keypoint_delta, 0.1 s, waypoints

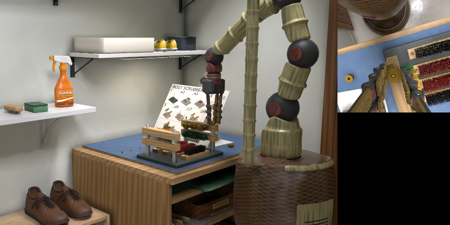R 199 366 1995, 0 100 0, -84 0 -54, 27. Base. Camera 541, 0 17 99, 100 -1 0

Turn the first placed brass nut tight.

R500500501498500489504500512 B500500500
